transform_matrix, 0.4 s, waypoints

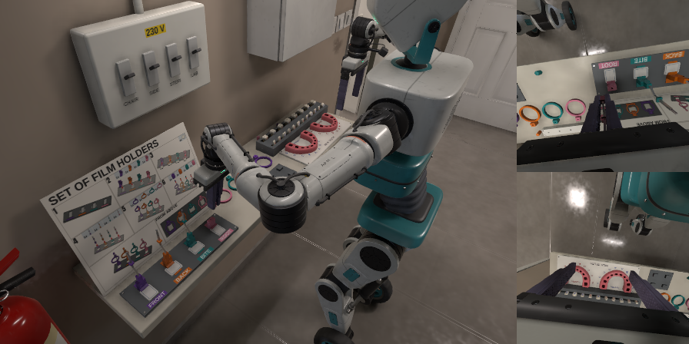R 290 -200 222, 0 0 -100, 0 100 0, 128. L 418 419 85, 15 0 -99, 0 100 0, 11. Base. Camera -111 930 795, 45 -63 -63, -81 -59 2
right matrix: -1.000 0.000 -0.001 0.290 0.000 1.000 0.002 -0.200 0.001 0.002 -1.000 0.222; gripper: 0.128
left matrix: -0.989 0.001 0.147 0.418 0.001 1.000 -0.003 0.419 -0.147 -0.003 -0.989 0.085; gripper: 0.011
base: 0.000 0.000 0.000

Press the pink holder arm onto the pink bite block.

right matrix: -1.000 0.000 0.000 0.290 0.000 1.000 0.001 -0.200 0.000 0.001 -1.000 0.222
left matrix: -0.989 0.000 0.146 0.408 0.000 1.000 0.001 0.446 -0.146 0.001 -0.989 0.074; gripper: 0.000
